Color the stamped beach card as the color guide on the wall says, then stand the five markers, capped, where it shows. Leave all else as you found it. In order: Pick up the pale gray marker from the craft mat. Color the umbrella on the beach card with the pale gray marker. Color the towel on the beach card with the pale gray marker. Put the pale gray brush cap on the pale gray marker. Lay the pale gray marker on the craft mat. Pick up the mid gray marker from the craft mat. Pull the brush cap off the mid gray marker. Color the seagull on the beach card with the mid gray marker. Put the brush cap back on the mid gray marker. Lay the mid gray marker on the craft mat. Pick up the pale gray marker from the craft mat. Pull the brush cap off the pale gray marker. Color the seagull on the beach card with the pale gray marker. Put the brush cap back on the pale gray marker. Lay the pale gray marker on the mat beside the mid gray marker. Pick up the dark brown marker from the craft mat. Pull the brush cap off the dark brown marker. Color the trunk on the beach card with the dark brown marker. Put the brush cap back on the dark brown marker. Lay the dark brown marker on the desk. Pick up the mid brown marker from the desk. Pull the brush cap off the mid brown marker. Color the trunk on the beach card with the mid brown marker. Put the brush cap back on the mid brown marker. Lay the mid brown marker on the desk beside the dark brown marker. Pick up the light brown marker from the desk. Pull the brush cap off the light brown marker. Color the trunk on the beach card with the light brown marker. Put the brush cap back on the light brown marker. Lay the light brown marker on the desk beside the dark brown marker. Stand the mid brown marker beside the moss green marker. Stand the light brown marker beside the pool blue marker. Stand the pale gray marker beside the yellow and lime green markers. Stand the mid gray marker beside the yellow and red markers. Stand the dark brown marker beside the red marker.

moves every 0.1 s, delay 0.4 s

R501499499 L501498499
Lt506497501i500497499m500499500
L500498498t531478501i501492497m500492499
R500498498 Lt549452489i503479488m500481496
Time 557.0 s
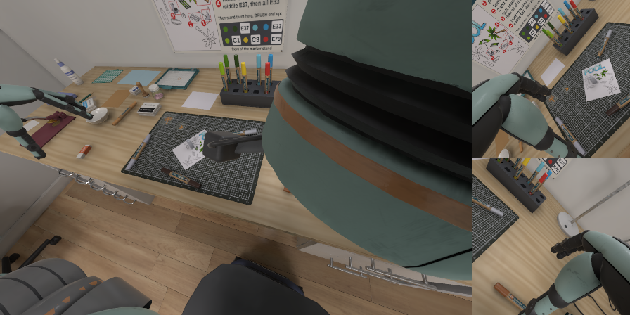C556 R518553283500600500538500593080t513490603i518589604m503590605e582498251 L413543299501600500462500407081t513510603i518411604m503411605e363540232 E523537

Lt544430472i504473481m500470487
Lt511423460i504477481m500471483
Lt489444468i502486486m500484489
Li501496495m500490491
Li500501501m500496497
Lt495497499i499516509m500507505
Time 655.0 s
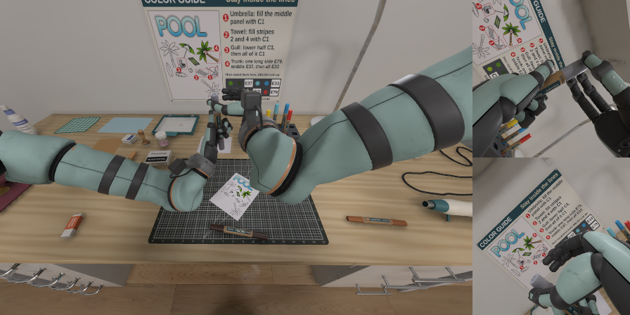C544 R492535328418500557557500582034t513514604i519561606m505561605e573496271 L502548328588455518525511404000t554419566i520461549m504462545e413532284 E500523

R502498502500479500500 L501497497499508501500
R502499503500475500500t500502500 L500497497499509501500
R501499502501473500500t500501500 L500497497499510501500
R501499502501474499500t500499500 L500498497499509501500
R500499502500475499500t500499500 L500498497500507501500
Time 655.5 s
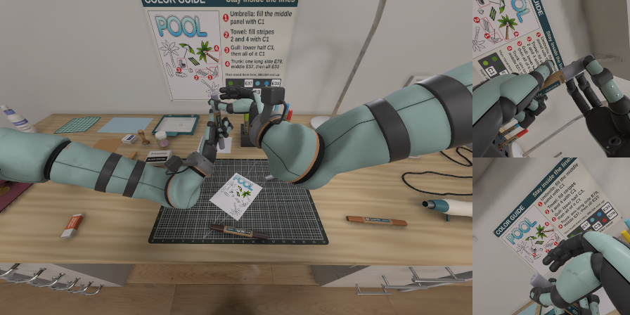C544 R492534328409499541541500591032t512516604i519561606m505561605e580499270 L502548327589455512519511402000t554419566i520461549m504462545e412531284 E500523

R500499500500477500500 L500498498500505501500
R502499501500484500500e518559513 L500498498500503500500
R504498505501492500500 L500498498500502500500
R502498503501493500500e499517506
R499500498500492500500e494500504
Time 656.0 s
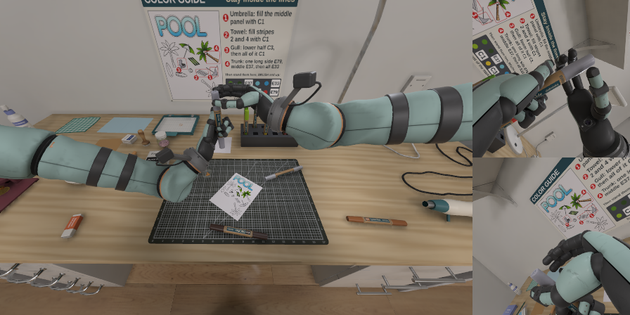C544 R491534328401499489489500599031t512517604i519561606m505561605e595513272 L502547326590457497501510400000t554419566i520461549m504462545e410528282 E500523

R498501497500493499500
hold
R499499498500499500500
R500499499
hold
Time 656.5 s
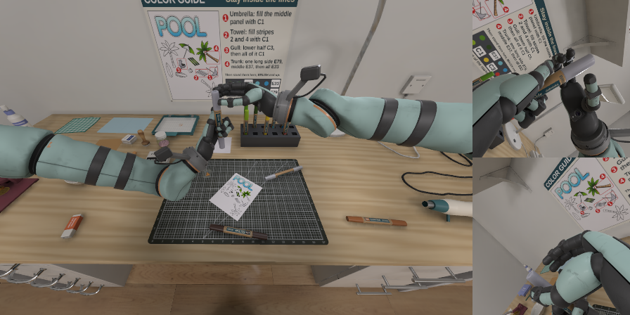C544 R492535330404500472472500596032t512517604i519561606m505561605e599530276 L502548325590457495499509400000t554419566i520461549m504462545e410528281 E500523

hold
R499498497
R498498495
R498498495
R499498496
R499498497
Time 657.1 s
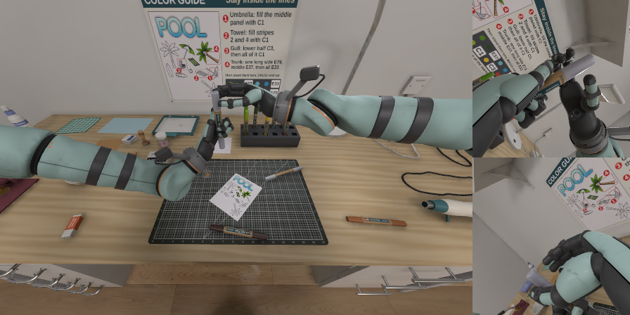C544 R492535330405500470470500595032t512517604i519561606m505561605e598527276 L502548326590457495499509400000t554419566i520462549m504462545e410528282 E500523

hold
hold
Rt500502500i501497499m500498500
Rt500505500i501494499m500495500
Ri500494500
